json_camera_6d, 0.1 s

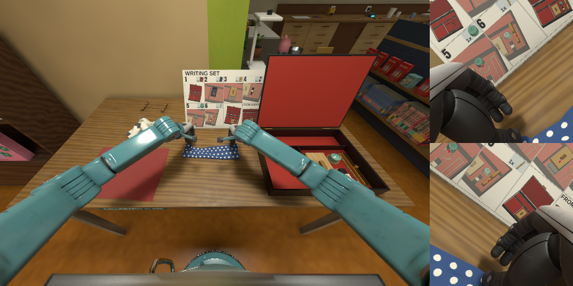R 77 -6 688, -11 58 81, 5 -81 59, 20, tips 15 29 124, 21 65 125, 4 64 125. L -114 -14 693, 12 59 80, -8 81 -59, 20, tips 15 -29 124, 21 -64 125, 4 -65 125. Base. Head 0 49. Camera 1363, 0 -66 -75
{"right": {"position": [0.077, -0.006, 0.688], "rotation": [-0.993, -0.103, -0.057, 0.050, -0.809, 0.586], "gripper": 0.020, "thumb": [0.015, 0.029, 0.124], "index": [0.021, 0.065, 0.125], "middle": [0.004, 0.064, 0.125]}, "left": {"position": [-0.114, -0.014, 0.693], "rotation": [0.990, -0.001, -0.143, -0.084, 0.806, -0.586], "gripper": 0.020, "thumb": [0.015, -0.029, 0.124], "index": [0.021, -0.064, 0.125], "middle": [0.004, -0.065, 0.125]}, "base": [0.000, 0.000, 0.000], "head": [0.001, 0.849]}

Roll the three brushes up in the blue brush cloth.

{"right": {"position": [0.075, -0.004, 0.678], "rotation": [-0.996, -0.062, -0.060, 0.021, -0.849, 0.528], "gripper": 0.020, "thumb": [0.015, 0.029, 0.124], "index": [0.021, 0.065, 0.126], "middle": [0.004, 0.065, 0.125]}, "left": {"position": [-0.113, -0.012, 0.684], "rotation": [0.988, 0.041, -0.146, -0.112, 0.846, -0.521], "gripper": 0.020, "thumb": [0.015, -0.029, 0.124], "index": [0.020, -0.064, 0.125], "middle": [0.004, -0.064, 0.125]}, "base": [0.000, 0.000, 0.000], "head": [0.001, 0.849]}
